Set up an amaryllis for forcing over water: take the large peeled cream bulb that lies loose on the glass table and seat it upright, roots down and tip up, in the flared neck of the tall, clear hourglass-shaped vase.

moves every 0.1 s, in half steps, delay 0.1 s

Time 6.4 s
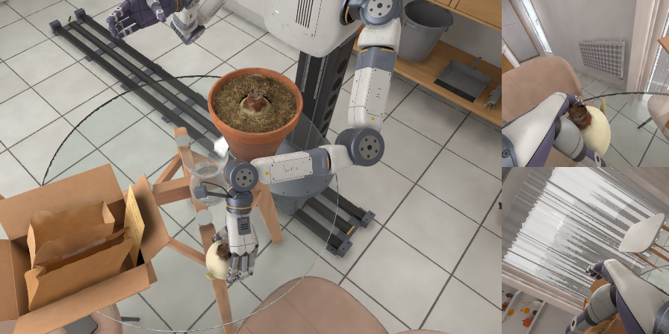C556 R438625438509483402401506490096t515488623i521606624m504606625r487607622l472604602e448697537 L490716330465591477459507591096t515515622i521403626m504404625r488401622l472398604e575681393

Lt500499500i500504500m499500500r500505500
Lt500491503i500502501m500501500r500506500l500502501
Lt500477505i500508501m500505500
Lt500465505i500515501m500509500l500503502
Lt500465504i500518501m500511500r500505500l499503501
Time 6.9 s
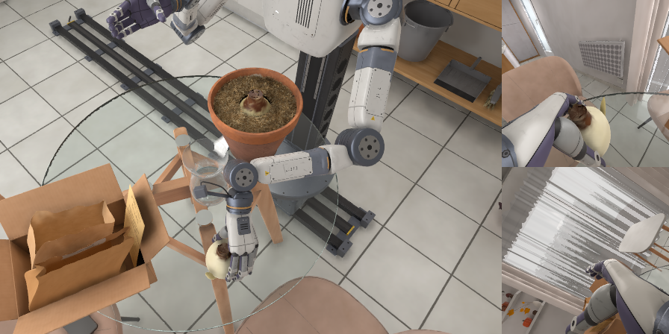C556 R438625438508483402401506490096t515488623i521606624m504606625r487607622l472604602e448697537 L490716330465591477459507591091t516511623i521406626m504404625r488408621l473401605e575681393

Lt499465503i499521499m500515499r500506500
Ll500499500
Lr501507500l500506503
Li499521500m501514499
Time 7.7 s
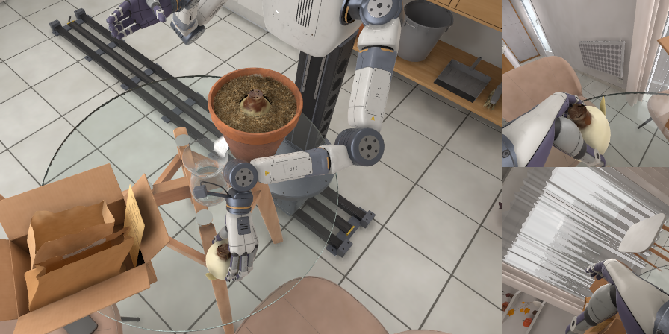C556 R438625438509483402401506490096t515488623i521606624m504606625r487607622l472604602e448697537 L490716330466591477459507591088t516509624i521406625m504405625r487408621l472407608e575681393

L494428519500502500500e500478484
L493406525500506500500e500472480
L489390529500512500500e502468478
L491388529500516500500e502466480
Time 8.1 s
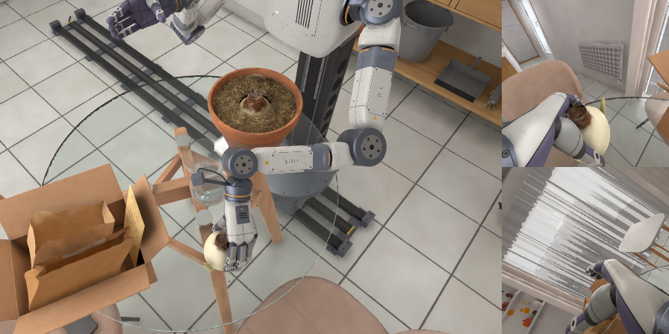C556 R438625438509483402401506490096t515488623i521606624m504606625r487607622l472604602e448697537 L489704333465591478460507591088t515509624i521407625m504405625r487408621l473411609e575678390

L491388531500520500500e500464480
L490390537500522500500e498464480
L489396547500522500500e494466483
L488402558500522500500e492468485
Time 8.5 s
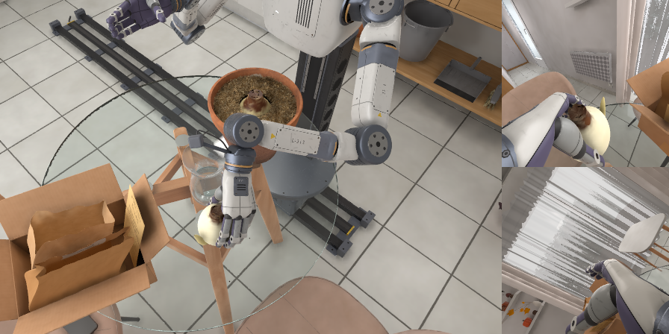C556 R438625438509483402401506490096t515488623i521606624m504606625r487607622l472604602e448697537 L487682340463591482473507596088t515509624i521407625m504405625r487408621l473411609e575671386

L488420576500524500500e489478491
L488440590500524500500e487488495
L487464602502524500500t499467503l499500500e486500502
L487484606502522500500e485508508
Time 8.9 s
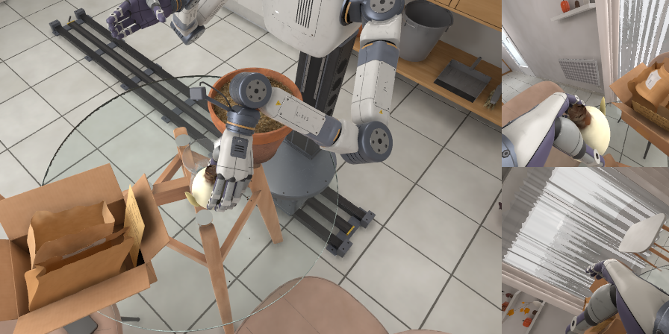C556 R438625438509483402401506490096t515488623i521606624m504606625r487607622l472604602e448697537 L484665355460591488489508599088t515509624i521407625m504405625r487408621l473411609e573667384

L487500600502518500500e487514509
L488510592500516500500
L492516575500512500500
L493518563500510500500
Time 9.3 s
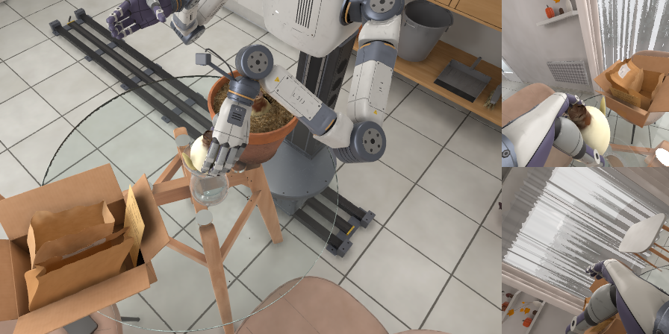C556 R438625438509483402401506490096t515488623i521606624m504606625r487607622l472604602e448697537 L482664375459591494502508600088t515509624i521407625m504405625r487408621l473413610e570669386

L495516547
L498514534
L498508520502500500500
hold
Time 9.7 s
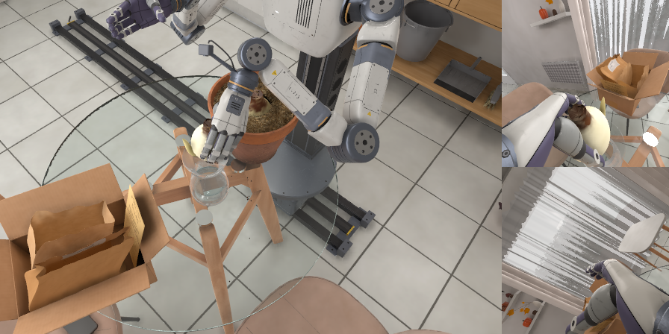C556 R438625438509483402401506490096t515488623i521606624m504606625r487607622l472604602e448697537 L481668386459591496507508599088t515509624i521407625m504405625r487408621l473413610e568672388

hold
Lt499468504
hold
L496502500
L486512504498500504500
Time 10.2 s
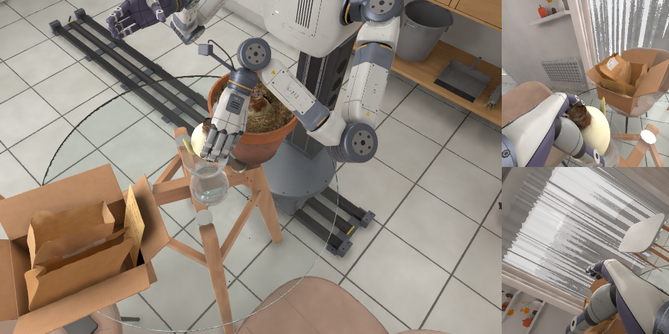C556 R438625438509483402401506490096t515488623i521606624m504606625r487607622l472604602e448697537 L481669387459591496507507600089t515510624i521407625m504405625r487408621l473413610e567673389

L482522504497500508500
L485530506495500509500
L490534503495500507500t500468504i498521500r502507501
L496534502
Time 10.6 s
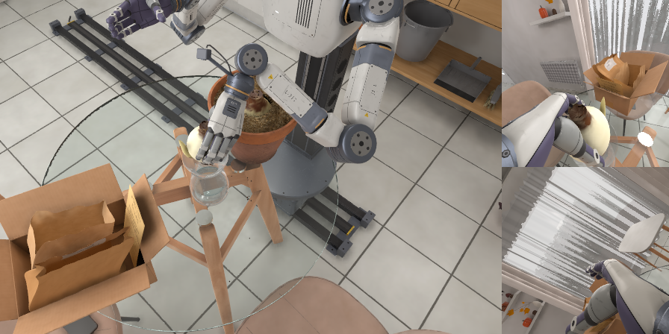C556 R438625438508483402401506490096t515488623i521606624m504606625r487607622l472604602e448697537 L477673387455589495506509599089t515510624i521407625m504405625r487408621l473413610e568676390

L500530500500500502500
L502526502t500469504r501505500e516510502
L502522500e514506500
L500516502e510506501
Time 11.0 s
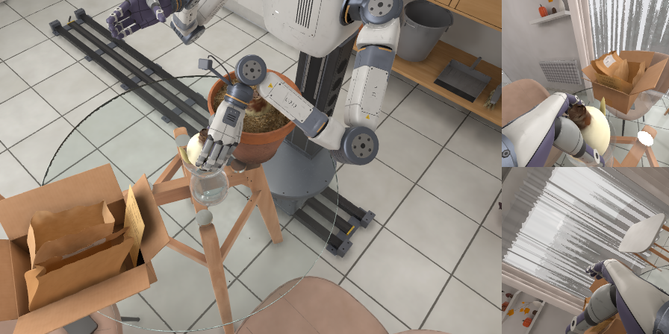C556 R438625438509483402401506490096t515488623i521606624m504606625r487607622l472604602e448697537 L477680387453588494506510599089t515510624i521407625m504405625r487408622l473413610e571679392

L500512502
L500508502
L502506500500500500500
hold
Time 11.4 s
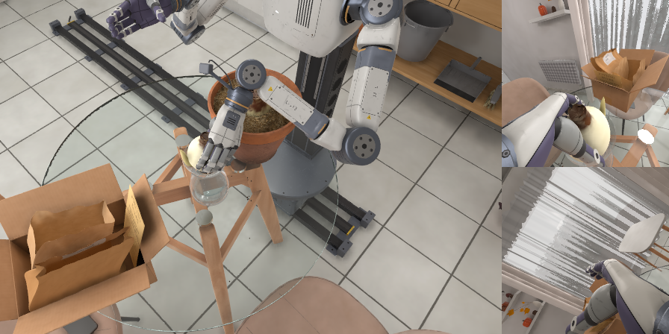C556 R438625438508483402401506490096t515488623i521606624m504606625r487607622l472604602e448697537 L477683388453588494506510599089t515510624i521407625m504405625r488408622l473413610e572680392

hold
hold
Lt498474504i499518500m500512500
Lt499489502i499507500m500505500r500502500l500499500
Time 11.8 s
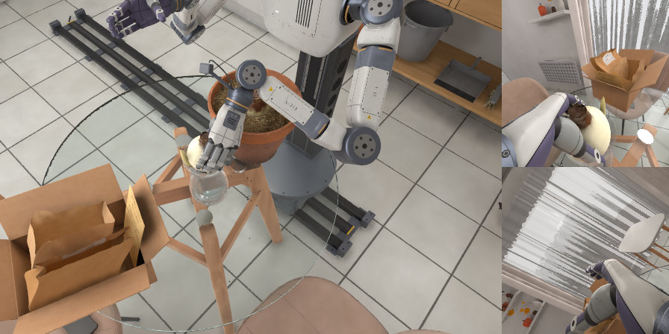C556 R438625438508483402401506490096t515488623i521606624m504606625r487607622l472604602e448697537 L477683388453588494506511599089t517510624i521407625m504405625r488409622l473413610e572680392

Lt500501500i500499500m500499500r500499500
L502502498t499503498i500497500m500497500r500497500l500497499
L502500498t499504497i500495500m500495500r500494500l500496499
L502498498t498510494i500483496m500484497r499478497l500486494
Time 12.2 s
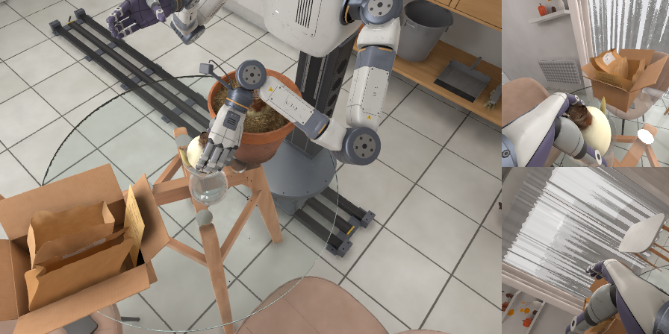C556 R438625438509483402401506490096t515488623i521606624m504606625r487607622l472604602e448697537 L477683388453588494506511599094t517514623i521405625m504404625r489409622l472412609e572680393

L502496498t496511493i500486496m500486497r499478497l500485493
L502490498t498508495r498478495
L502474500t502500500r499495498
L504456502t499493504r500501500l500496497
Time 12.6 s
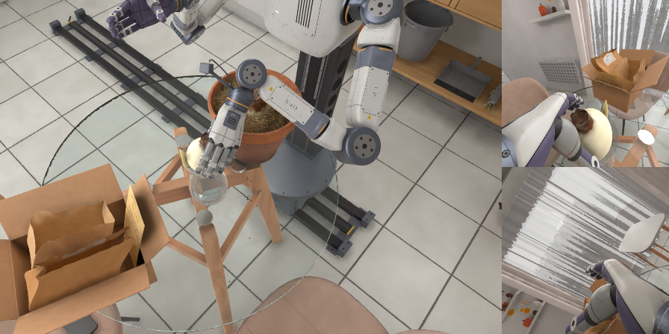C556 R438625438509483402401506490096t515488623i521606624m504606625r487607622l472604602e448697537 L477682387453588494506510599096t514524616i521390622m503389623r488386619l472396603e572680392

L506434501t500493504r500504501l500496497
L508416501t500496502e472460481
L508410501l499498498e468452479
L506412501e466452484
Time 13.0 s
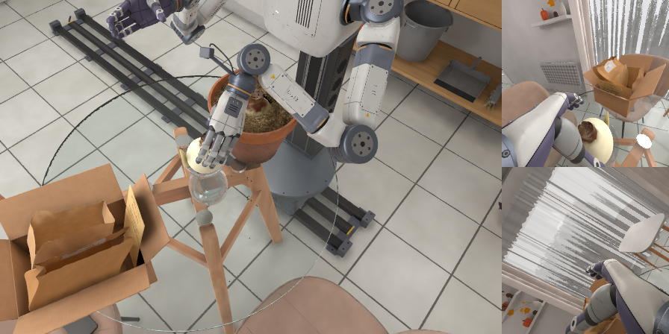C556 R438625438508483402401506490096t515488623i521606624m504606625r487607622l472604602e448697537 L478669388453588494506510599096t515517620i521389621m503388622r488388619l473395602e568675390

L504420502e466456488
L502430500l499495497e476446483
L500442500t499500500e491436475
L500454498l500497498e499436476
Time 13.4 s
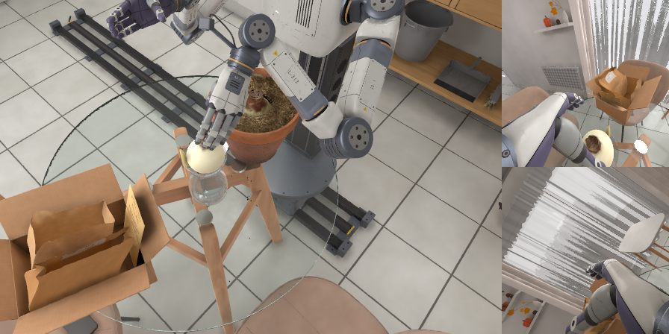C556 R438625438508483402401506490096t515488623i521606624m504606625r487607622l472604602e448697537 L479652388453588494506510599096t516518620i521389621m503388622r488388619l473395602e561665386

L502472498l500499499e502460486
Le503484494
L500500500
hold
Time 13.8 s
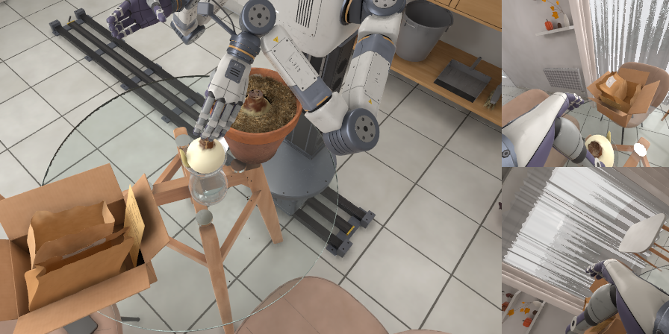C556 R438625438509483402401506490096t515488623i521606624m504606625r487607622l472604602e448697537 L479646388453588494506510599096t515517620i521389621m503388622r488388619l472392599e562656383

hold
hold
hold
hold
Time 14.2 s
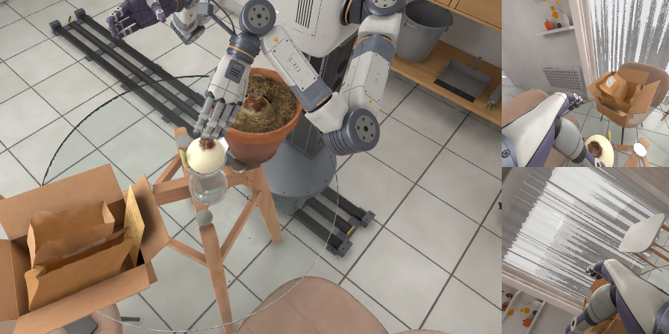C556 R438625438509483402401506490096t515488623i521606624m504606625r487607622l472604602e448697537 L479646388453588494506510599096t515517620i521389621m503388622r488388619l472391599e562656383

hold
hold
hold
hold
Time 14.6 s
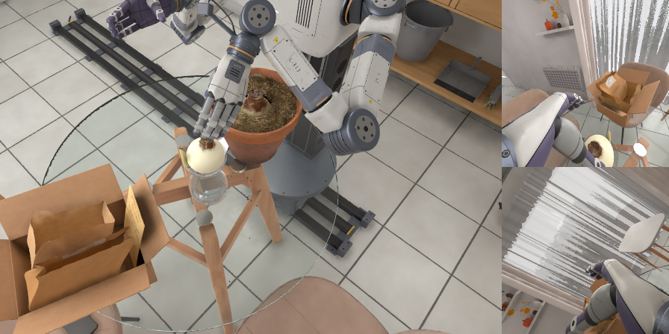C556 R438625438509483402401506490096t515488623i521606624m504606625r487607622l472604602e448697537 L479646388453588494506510599096t515517620i521389621m503388622r488388619l472391599e562656383

done
